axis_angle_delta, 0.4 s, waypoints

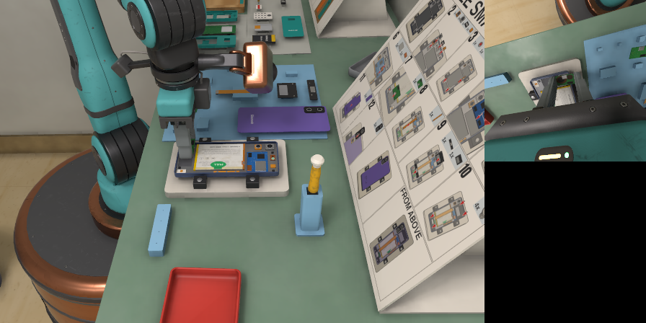R 366 -200 897, -1 3 -100, -34 94 3, 33. Camera 679 -702 1364, -30 69 -66, 93 37 -3

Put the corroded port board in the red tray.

position: 0.0 0.0 0.6; rotation: 0.62 -0.24 0.75 0.2; gripper: 3.1
